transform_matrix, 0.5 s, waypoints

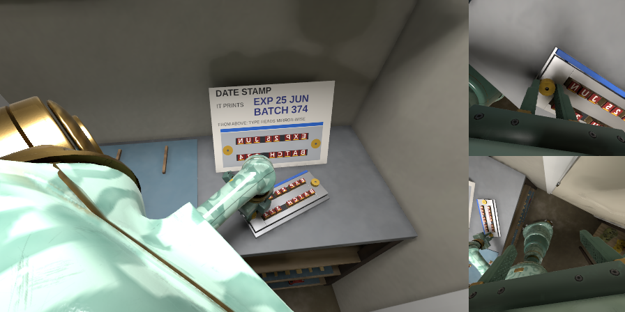R 425 -243 568, 3 0 -100, -1 -100 0, 110. L 333 239 49, 0 0 -100, 100 3 0, 26. Base. Head 46 51. Camera 79 55 700, 44 45 -77, 72 -70 0
right matrix: 1.000 -0.009 0.028 0.425 -0.009 -1.000 0.001 -0.243 0.028 -0.002 -1.000 0.568; gripper: 0.110
left matrix: -0.030 1.000 -0.002 0.333 1.000 0.030 0.004 0.239 0.004 -0.002 -1.000 0.049; gripper: 0.026
base: 0.000 0.000 0.000
head: 0.802 0.885

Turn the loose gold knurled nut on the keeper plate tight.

right matrix: 1.000 -0.009 0.029 0.425 -0.009 -1.000 0.001 -0.243 0.029 -0.002 -1.000 0.568
left matrix: 0.922 0.387 -0.004 0.333 0.387 -0.922 0.004 0.239 -0.002 -0.005 -1.000 0.048; gripper: 0.000
